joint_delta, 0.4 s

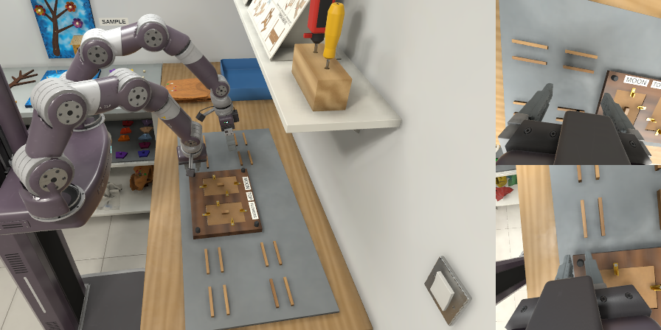R joints -35 29 56 62 47 28 -101, 397 139 861, -2 41 -91, 100 7 1, 26. L joints 5 36 28 77 3 28 -7, 546 227 909, 17 -1 -98, 0 -100 1, 94. Torso joints 732. Base. Camera 398 -914 1709, 15 77 -62, 99 -16 3

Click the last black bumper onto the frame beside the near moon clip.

R501502504497505498494500 L500501500500500500500500 B500500500
